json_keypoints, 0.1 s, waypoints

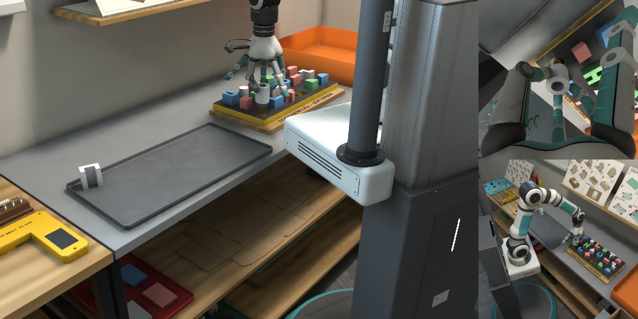R 498 70 903, 2 0 -100, 36 -93 0, 39, tips 0 -28 146, 107 -35 134, 16 21 147, -17 22 147, -109 -36 133. Base. Camera -677 764 1410, 78 -41 -48, -47 -88 -2
{"arm": {"points": [495.5, 70.0, 1022.6, 487.3, 97.8, 902.5, 508.6, 42.9, 902.8], "thumb": [0.0, -27.8, 146.4], "index": [107.0, -34.7, 134.5], "middle": [15.9, 21.4, 146.6], "ring": [-16.9, 22.1, 147.0], "little": [-108.8, -35.7, 132.8]}, "base": [0.0, 0.0, 0.000]}

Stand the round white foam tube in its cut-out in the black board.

{"arm": {"points": [495.5, 69.1, 1019.7, 487.7, 95.7, 899.6, 508.1, 43.3, 899.8], "thumb": [0.0, -26.7, 146.0], "index": [110.9, -36.0, 130.7], "middle": [15.9, 20.0, 146.1], "ring": [-15.8, 21.8, 146.0], "little": [-111.6, -36.5, 130.1]}, "base": [0.4, 0.0, 0.000]}
